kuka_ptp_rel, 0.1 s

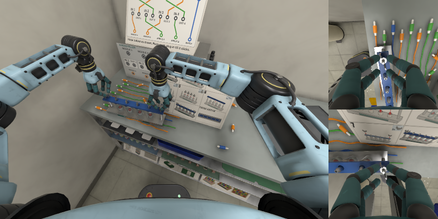R joints 88 10 -84 82 -93 95 -3, 474 19 147, 0 0 -100, -29 -96 0, 13, tips 19 -15 131, 19 14 131, -19 14 131, -19 -14 131. L joints 90 49 -87 75 -91 93 2, 561 316 148, 0 -1 -100, 91 -41 1, 13, tips 19 15 131, 19 -14 131, -19 -14 131, -19 15 131. Torso joints 711. Base. Head 0 52. Camera 130 2 554, 61 0 -79, 0 -100 0

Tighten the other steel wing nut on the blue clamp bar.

R: PTP_REL {A1 -0.61, A2 0.08, A3 -0.50, A4 0.10, A5 -0.52, A6 -0.74, A7 -3.47}
R: GRIP(7.2)
R: SET_thumb({thumb_x 0.0, thumb_y 4.9, thumb_z 0.0})
R: SET_index({index_x 0.0, index_y -4.8, index_z 1.6})
R: SET_middle({middle_x 0.0, middle_y -3.9, middle_z 1.0})
R: SET_ring({ring_x 0.0, ring_y 6.2, ring_z -0.2})
L: PTP_REL {A1 -0.55, A2 -0.18, A3 -0.27, A4 0.03, A5 -0.56, A6 -0.50, A7 3.36}
L: GRIP(7.7)
L: SET_thumb({thumb_x 0.0, thumb_y -4.6, thumb_z -0.2})
L: SET_index({index_x 0.0, index_y 4.9, index_z -0.1})
L: SET_middle({middle_x 0.0, middle_y 4.8, middle_z 0.0})
L: SET_ring({ring_x 0.0, ring_y -4.9, ring_z 0.6})
